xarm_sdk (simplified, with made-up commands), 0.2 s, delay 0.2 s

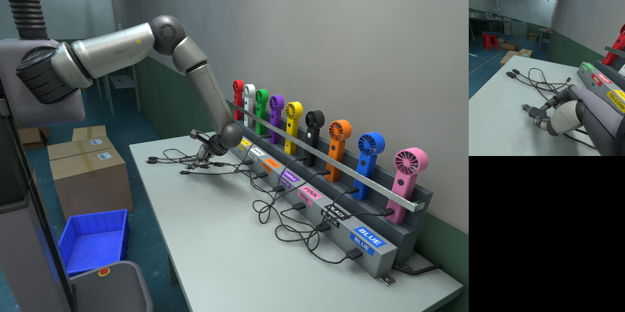R 405 -162 844, -51 26 -82, 46 89 0, 6, tips 13 26 104, 13 51 105, 6 38 52, -8 36 47. Base. Camera 107 -941 1269, 45 78 -43, 87 -49 1
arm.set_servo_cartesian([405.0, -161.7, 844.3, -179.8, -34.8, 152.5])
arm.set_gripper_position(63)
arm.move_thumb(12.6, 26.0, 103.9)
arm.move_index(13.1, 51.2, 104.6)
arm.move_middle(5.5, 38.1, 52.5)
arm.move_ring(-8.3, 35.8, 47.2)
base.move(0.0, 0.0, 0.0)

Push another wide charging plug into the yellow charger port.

arm.set_servo_cartesian([432.1, -152.5, 861.9, -180.2, -37.3, 121.5])
arm.set_gripper_position(0)
arm.move_thumb(14.4, 40.4, 99.3)
arm.move_index(15.3, 37.5, 99.2)
arm.move_middle(5.5, 38.1, 52.4)
arm.move_ring(-8.3, 35.8, 47.1)
base.move(0.0, -0.2, 0.0)
